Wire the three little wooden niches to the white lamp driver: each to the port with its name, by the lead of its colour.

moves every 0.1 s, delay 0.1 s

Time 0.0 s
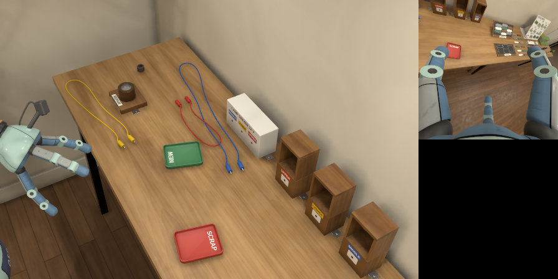C545 R430680404581558488490493401142t500418647i571541647m429541647e296635438

hold
B504499500
B513495500
B525491499
B537486499
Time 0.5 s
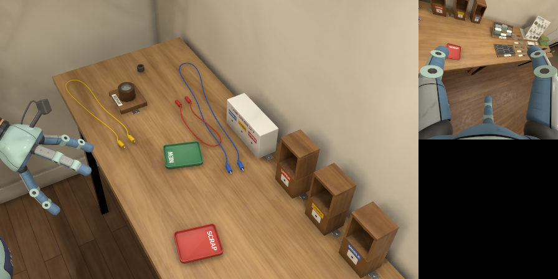C545 R436680405581557488490493401142t500418647i571541647m429541647e301635439

B547483499
B554480499
B558479498
B559479498
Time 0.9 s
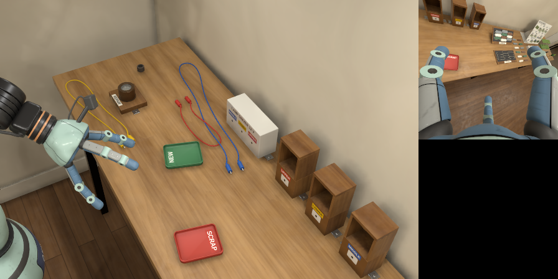C545 R462680410581558487489493401142t500418647i571541647m429541647e325635444

B556480498
B550481499
B543484499
B534488499
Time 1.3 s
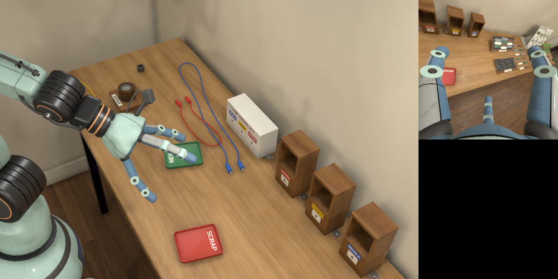C545 R483681413581558487489493401142t500418647i571541647m429541647e349635448

B522492499
B509497500
hold
hold
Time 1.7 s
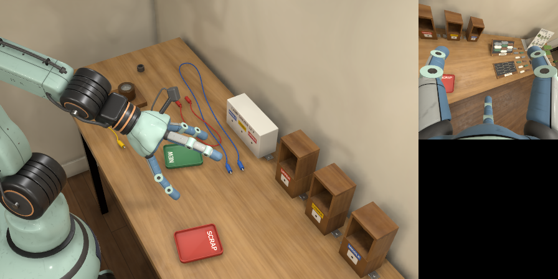C545 R488681414581558487489493401142t500418647i571541647m429541647e355635450

hold
hold
hold
hold
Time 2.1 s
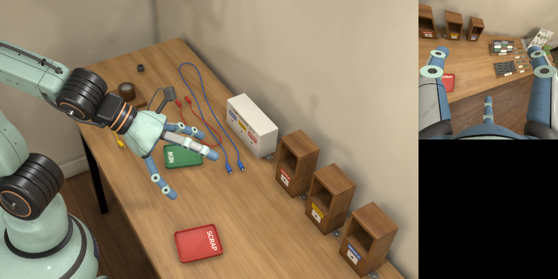C545 R488681414581558487489493401142t500418647i571541647m429541647e355635450

hold
R512494505503500497500t500511500i491495500m509495500
R526488510507500493500t500512500i490494500m510494500
R536485513510501490500t500511500i491495500m509495500
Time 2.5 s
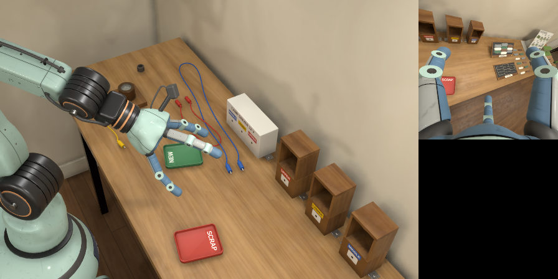C545 R496677417584553490488501401127t500429647i562536647m438536647e358633447

R542482515512502489500t500507499i491495499m509495499
R544482517514503489500t500506500i491495500m509495500
R545484518514504489500t500505500i491495500m509495500
R545486518515504489500t500506500i490494500m510494500
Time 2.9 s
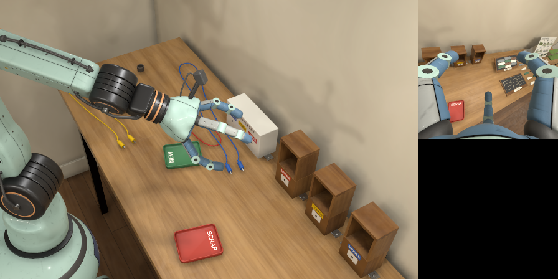C545 R513671423590542495485520403109t500435647i553531647m447531647e371628440

R544489518515505490500t500507500i490494500m510494500
R542493517515507491500t500508500i490494500m510494500
R540497518515509493500t500508500i490494500m510494500
R537502519515510495500t500508500i490494500m510494500
